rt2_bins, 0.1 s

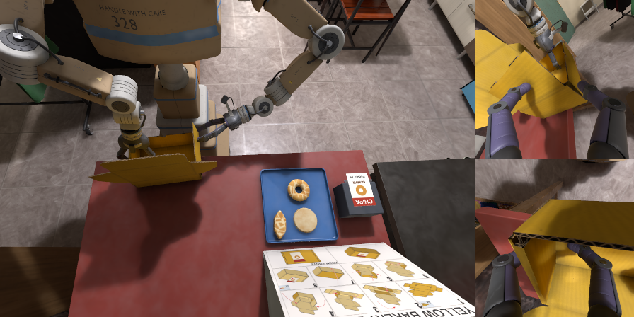R 410 -100 24, 30 -17 -94, -5 98 -19, 43, tips 0 -31 146, 0 29 146. L 333 133 100, 32 -92 -22, -76 -11 -64, 78, tips 0 46 146, 0 -48 147. Base. Camera 713 211 800, -37 6 -93, 5 100 5

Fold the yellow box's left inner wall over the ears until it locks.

0 128 128 128 128 128 128 113 128 128 128 128 129 128 128 128 128 128 127 128 100 128 128 128 128 128 128 128 128 128
